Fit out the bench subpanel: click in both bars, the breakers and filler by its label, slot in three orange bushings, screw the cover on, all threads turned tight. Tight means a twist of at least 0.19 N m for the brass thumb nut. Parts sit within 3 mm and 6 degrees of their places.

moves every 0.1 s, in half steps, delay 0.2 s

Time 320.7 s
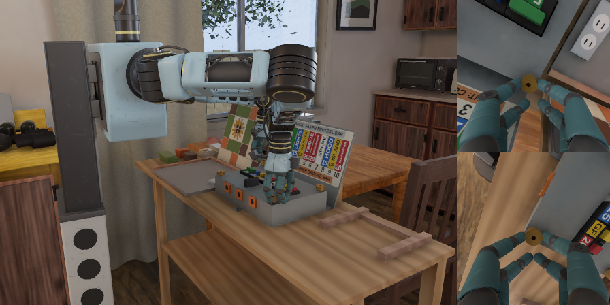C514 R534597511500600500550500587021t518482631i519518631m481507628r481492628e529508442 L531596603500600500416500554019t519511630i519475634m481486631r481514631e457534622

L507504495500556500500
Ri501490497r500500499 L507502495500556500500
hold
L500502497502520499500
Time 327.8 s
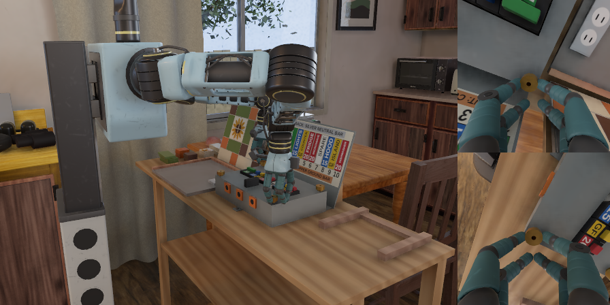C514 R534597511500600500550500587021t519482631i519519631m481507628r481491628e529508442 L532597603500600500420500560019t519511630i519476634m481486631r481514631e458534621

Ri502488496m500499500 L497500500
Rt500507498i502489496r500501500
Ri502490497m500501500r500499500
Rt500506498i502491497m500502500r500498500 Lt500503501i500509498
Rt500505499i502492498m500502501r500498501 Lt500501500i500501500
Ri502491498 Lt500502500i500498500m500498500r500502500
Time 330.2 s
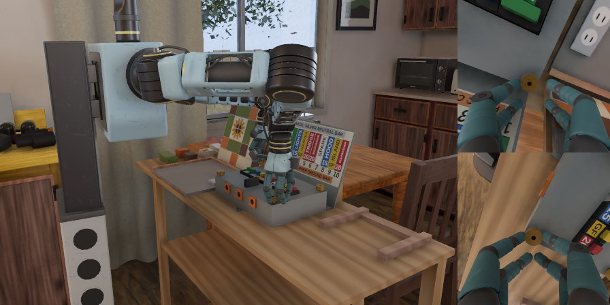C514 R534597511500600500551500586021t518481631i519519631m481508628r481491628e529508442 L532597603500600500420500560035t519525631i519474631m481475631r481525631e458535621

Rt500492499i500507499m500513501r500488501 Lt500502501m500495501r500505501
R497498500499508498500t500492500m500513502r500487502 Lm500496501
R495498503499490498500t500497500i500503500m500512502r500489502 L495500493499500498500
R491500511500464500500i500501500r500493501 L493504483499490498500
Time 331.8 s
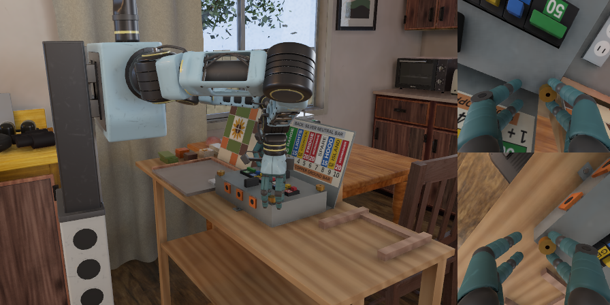C514 R531597508500600501523500597043t518475631i519533632m481527631r481475631e529507440 L535597598499600500418499557040t520531632i519474631m481475631r481527631e462534617

R449498556i500498499 L428498478t500499500r500501500
R422496529m500501500 L440498444i500503500
R422498494t501513499 L474498433i500508499
R437498457 L516502430
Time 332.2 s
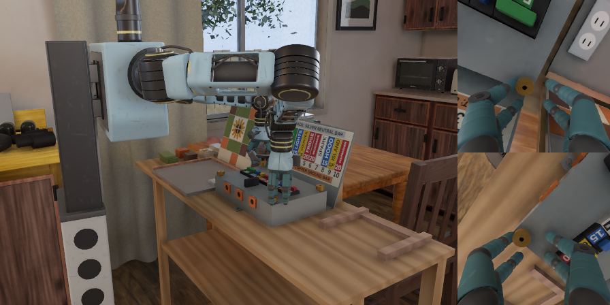C514 R532597518499600499524501597042t518467632i519525631m481525631r481475631e532508450 L527598601500600500419500558039t519525631i519469631m481475631r481524631e452535625

R465498434t500501500r500510499e483492438 L543500447i500502500m500507499
R506498427 L566498482
R545500443r500502500 L567498521
R571502472t500499500 L553498553i500499500
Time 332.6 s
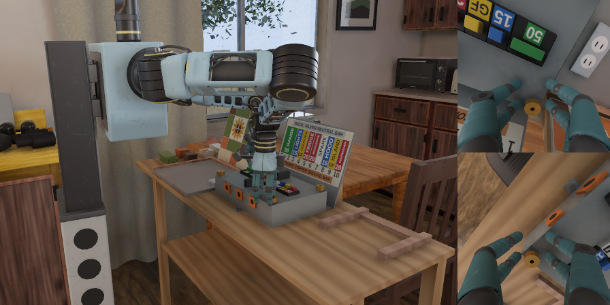C514 R524597512501600500524500597033t519476631i519525631m481527631r481474631e530507443 L528598593500600500418500558034t519525631i519475631m481474631r481526631e459535620

R573502506m500487499 L519500568r500491499
R559500544 L478498572m500499500
R535500566m500497500 L452500554r500498500
R492502575i500494500m500501500 L431502517t499497499
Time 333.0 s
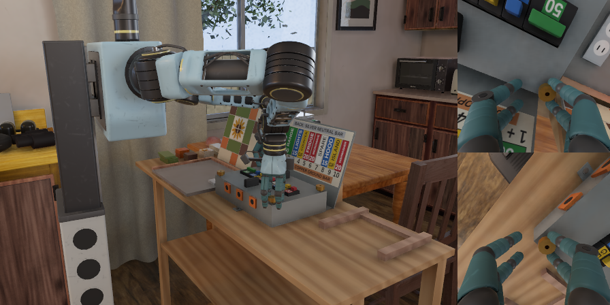C514 R532597509500600500523500597042t519475631i519532632m481526631r481475631e529507442 L534597600500600500418500558039t520530632i519474631m481475631r481526631e461534619

R449498556i500498500m500501500 L428498478r500501500
R422496529 L440498444i500503500
R420496495t500513499e499494496 L474498433i500508499r500501500
R437498457 L516502430t500501500m500502500
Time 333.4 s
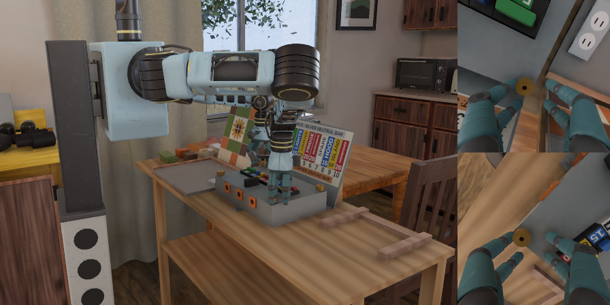C514 R532597518499600499524501597043t519467632i519525631m481525631r481475631e532507451 L527598601500600500419500558039t519525631i519469632m481474631r481525631e452535625

R465498434t500501500r500509499 L544500449i500502500m500508499
R506498427r500506499 L568496481
R544500444r500502499 L567498521m500502500
R571502472 L553498553
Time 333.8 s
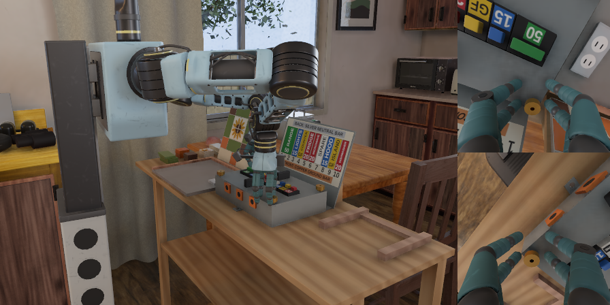C514 R524597512501600500524500597033t518476631i519525631m481527631r481474631e530506443 L528598593500600500418500558034t518526631i519475631m481474631r481527631e459536619

R573502506m500488498 L519500568r500490499
R559500544m500492499 L478498572m500499500r500495499
R535502566m500497499 L452500554t499493500r500498500
R491500573i500494499m500500501 L431502517t499496500
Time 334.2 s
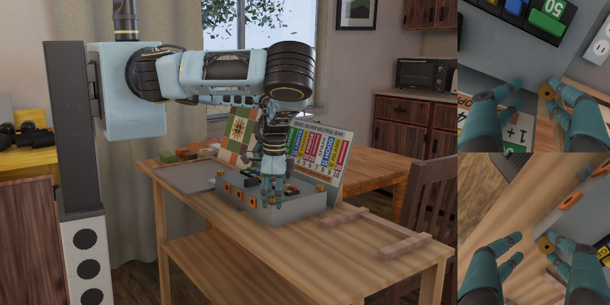C514 R532597509500600500523500597041t519475631i519532632m481526631r481475631e529507442 L535597600500600500418500558039t519530631i519475631m481475631r481526631e461534618

R449498556i500498500m500501500e514494557 L428498478t500499500r500501500
R422496529e507496530 L440498444i500503499
R423496496t500512498e499494496 L474500433i500508499
R438498458t500505499i500497500m500497500r500503500e490496463 L516502430i500504499
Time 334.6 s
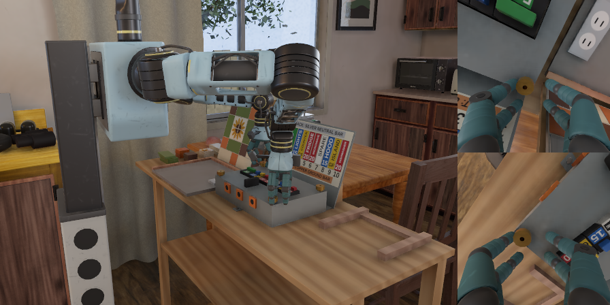C514 R534598517499600499524501597044t518465632i519525631m481525631r481475631e532507450 L528598603500600500419500558040t518525631i519468632m481474631r481524631e454535624

R465498434t500506498i500487497m500487497r500521496 L544498449i500501500m500508499
R505498425t500499500i500501500m500501500r500505500 L566496482
R543500443 L567498521m500502500
R571502469t500497501i500507501 L552500552
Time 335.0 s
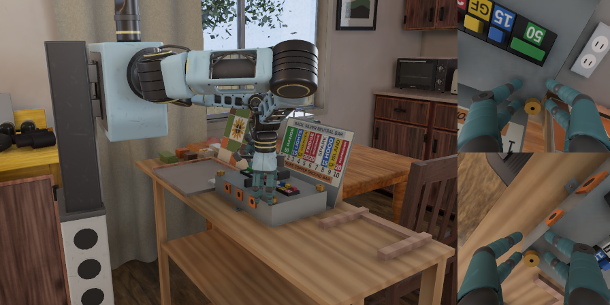C514 R524597513501600500524499597026t518477630i519520630m481525631r481479630e530506444 L529598593500600500418500558034t519525631i519475631m481474631r481527631e459536619

R572504505m500489499 L518500566m500499500r500491499
R559500544m500492499 L478498572r500495500
R535502566i500493499m500497500 L454500555t499494499r500498500
R492500575i500494499 L431502517t499496499
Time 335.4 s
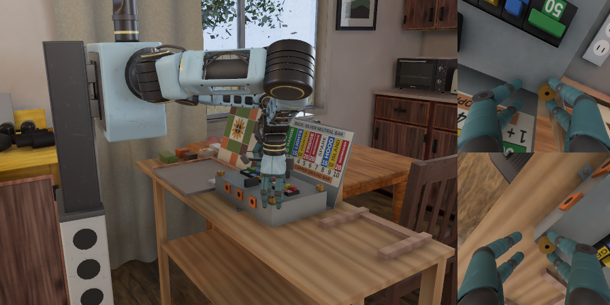C514 R532597509500600500523500597042t518475631i519533632m481527631r481475631e529506443 L534597600500600500418500558039t520530632i519475631m481475631r481526631e460535618

R451496555i500498500m500501500 L428498478t500499500r500501500
R422496529 L440498444
R420496495t501513499e499494496 L474498433i500508499
R438500458t500507499e491492467 L516500430i500504499
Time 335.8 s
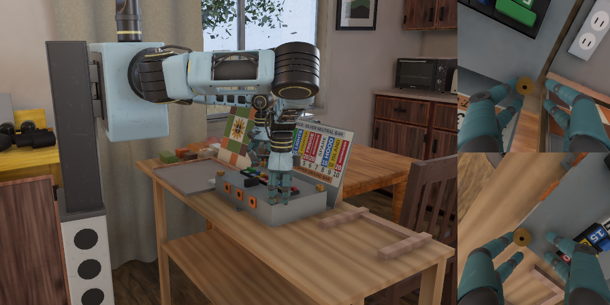C514 R534598517499600499524501597045t518464632i519526631m481525631r481475631e532506450 L528598603500600500419500558040t519525631i519468632m481474631r481524631e454535624

R466498436t500501500r500509499 L543498447m500508499
R506498427r500506499 L568498481
R543500443r500502499 L567500521i500499500m500502500
R571502472m500494499 L553500553i500499500
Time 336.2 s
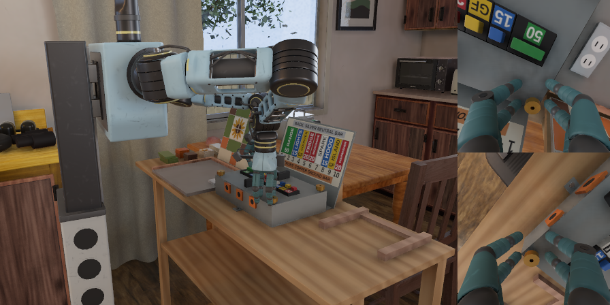C514 R524597514501600500524500597033t519476631i519526631m481526631r481473632e531505447 L527598593500600500418500558034t519525631i519475631m481473631r481525631e456536621

R573502506m500487499 L519500568r500490499
R559500544 L478498572r500495499
R534500564i500492499m500498500 L452500554r500498500
R489500574i500494499 L430502518t499496499r500501500
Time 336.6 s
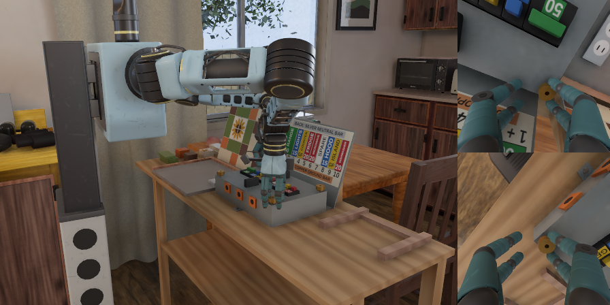C514 R531597508500600501523500597042t519475631i519533632m481527631r481475631e529505441 L535597598499600500418499558040t520531632i519475631m481475631r481527631e462535617

R449498556i500498500 L428498478t499499500r500501500
R422496529 L440498444
R423498496t500512499m500501500e500494503 L474500433i500508499
R438498458 L516500430
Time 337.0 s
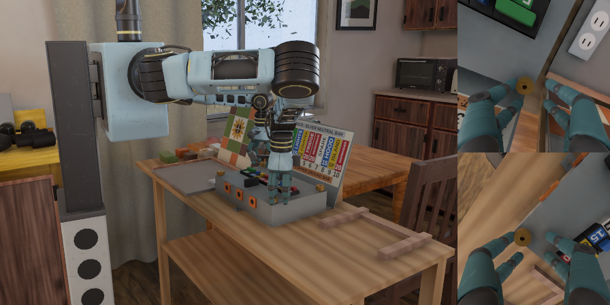C514 R532597518500600500524501597042t518467632i519525631m481525631r481475631e532506451 L527598601500600500419500558039t518525631i519469632m481475631r481525631e452536625

R465498434t500501500r500509500 L543500447i500502500m500507499
R504498426r500507500 L568496481m500504499
R537500452r500502500 L557498514m500501500
R548502495m500494499 L524500540
